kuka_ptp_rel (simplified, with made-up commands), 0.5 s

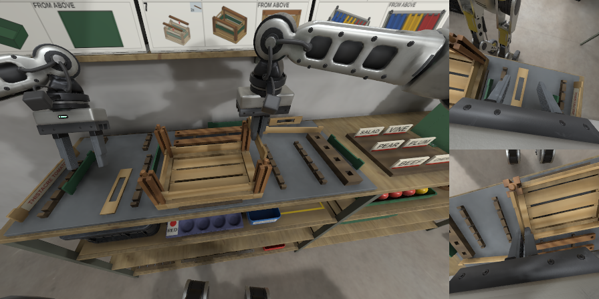R joints 101 23 -89 94 -80 94 -120, 438 -53 175, 1 0 -100, -20 98 0, 5. L joints 101 70 -98 100 -64 114 -133, 325 348 156, -50 -11 -86, -21 98 0, 56. Torso joints 409. Base. Camera 122 7 425, 71 6 -70, 8 -100 0

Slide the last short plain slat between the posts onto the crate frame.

R: PTP_REL {A1 -2.92, A2 0.13, A3 -1.82, A4 0.82, A5 -2.88, A6 -2.78, A7 0.28}
R: GRIP(0.0)
L: PTP_REL {A1 0.47, A2 -3.70, A3 -3.69, A4 -4.40, A5 -0.17, A6 -2.26, A7 -2.18}
L: GRIP(48.9)
